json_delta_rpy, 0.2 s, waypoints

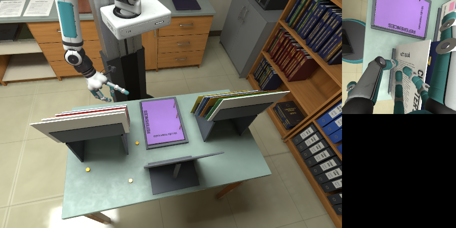R 336 -268 215, 35 28 -90, 43 -90 -11, 18, tips 0 -17 146, 113 -37 129, 10 14 147, -10 14 146, -113 -37 129. Base. Camera 990 -401 978, -43 37 -82, 56 83 8

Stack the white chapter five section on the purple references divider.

{"arm": {"position": {"x": 4.1, "y": -25.3, "z": 17.2}, "rotation": {"roll": -6.7, "pitch": -1.7, "yaw": 6.1}, "grip": 0.12, "thumb": {"thumb_x": 0.0, "thumb_y": 0.1, "thumb_z": 0.0}, "index": {"index_x": 0.1, "index_y": 0.0, "index_z": -0.1}, "middle": {"middle_x": 0.0, "middle_y": -0.2, "middle_z": 0.0}, "ring": {"ring_x": 0.9, "ring_y": 0.5, "ring_z": -0.1}, "little": {"little_x": 0.3, "little_y": 0.7, "little_z": -0.2}}, "base": {"forward": 0.1, "left": -0.1, "turn_left": 0.0}}
